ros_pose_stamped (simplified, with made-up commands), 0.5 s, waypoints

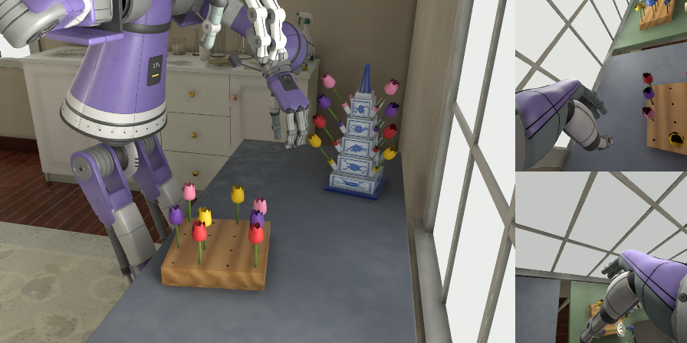R 538 -430 526, 0 0 -100, 97 -26 0, 96, tips 15 -12 123, 21 106 124, 4 106 125, -13 107 122. L 414 -25 259, -4 7 -100, -86 50 7, 37, tips 15 -21 125, 24 -73 126, 7 -73 125, -10 -40 66. Base. Camera 836 -944 622, -43 81 -40, 88 47 1
right_pose: {position: {x: 0.5383, y: -0.4301, z: 0.5261}, orientation: {x: 0.793, y: 0.609, z: 0.000, w: 0.002}}
right_gripper: {position: 0.0960}
right_thumb: {thumb_x: 0.0149, thumb_y: -0.0120, thumb_z: 0.1231}
right_index: {index_x: 0.0211, index_y: 0.1056, index_z: 0.1242}
right_middle: {middle_x: 0.0039, middle_y: 0.1063, middle_z: 0.1253}
right_ring: {ring_x: -0.0125, ring_y: 0.1067, ring_z: 0.1216}
left_pose: {position: {x: 0.4141, y: -0.0246, z: 0.2586}, orientation: {x: -0.499, y: 0.865, z: 0.040, w: 0.002}}
left_gripper: {position: 0.0372}
left_thumb: {thumb_x: 0.0148, thumb_y: -0.0206, thumb_z: 0.1247}
left_index: {index_x: 0.0241, index_y: -0.0729, index_z: 0.1258}
left_middle: {middle_x: 0.0066, middle_y: -0.0728, middle_z: 0.1255}
left_ring: {ring_x: -0.0099, ring_y: -0.0400, ring_z: 0.0659}
base: {forward: 0.0000, left: 0.0000, turn_left: 0.000}

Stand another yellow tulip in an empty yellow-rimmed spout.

right_pose: {position: {x: 0.5383, y: -0.4301, z: 0.5262}, orientation: {x: 0.793, y: 0.609, z: 0.000, w: 0.002}}
left_pose: {position: {x: 0.3163, y: -0.1915, z: 0.1833}, orientation: {x: -0.497, y: 0.864, z: -0.066, w: 0.040}}
left_gripper: {position: 0.0374}
left_thumb: {thumb_x: 0.0149, thumb_y: -0.0205, thumb_z: 0.1247}
left_index: {index_x: 0.0241, index_y: -0.0730, index_z: 0.1257}
left_middle: {middle_x: 0.0065, middle_y: -0.0727, middle_z: 0.1254}
left_ring: {ring_x: -0.0099, ring_y: -0.0399, ring_z: 0.0659}
base: {forward: 0.0000, left: -0.0001, turn_left: 0.000}
